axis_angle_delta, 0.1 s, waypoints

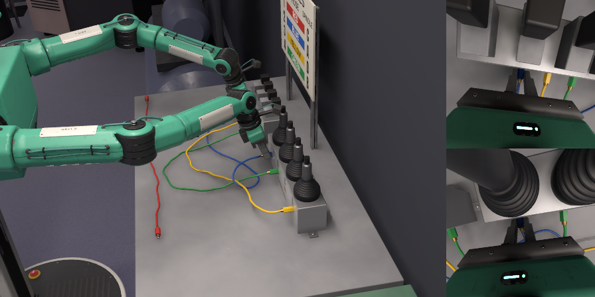R 842 -61 53, 33 1 -94, 0 -100 -1, 15. L 841 224 53, 33 0 -94, 0 -100 0, 15. Base. Camera 598 -1456 1035, 7 83 -56, 99 -13 -8

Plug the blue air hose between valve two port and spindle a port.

right rotation: 0.58 -0.39 0.71 0.2; gripper: 3.2
left position: -0.2 0.0 0.0; rotation: -0.62 0.22 0.75 0.2; gripper: 3.2
base: -0.1 0.0 0.0
